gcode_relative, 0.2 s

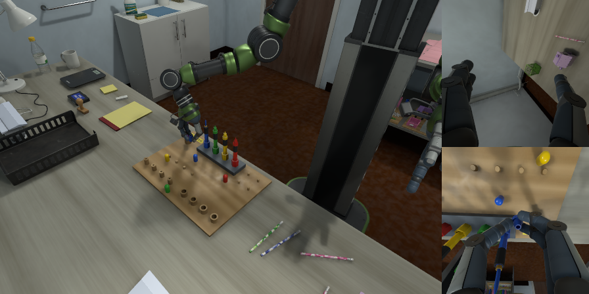R 438 -467 98, 0 0 -100, 1 -100 0, 7, tips 0 -12 146, 12 12 147, -12 12 147. L 546 221 406, 86 0 -51, -51 0 -86, 126, tips 0 75 145, 12 -74 147, -12 -74 147. Base. Camera 1047 142 775, -60 -46 -65, -60 80 -1

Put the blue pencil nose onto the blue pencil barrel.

T1 G91 G1 X-8.3 Y5.4 Z40.4 A-0.6 B-0.8 C-6.3 S0.0
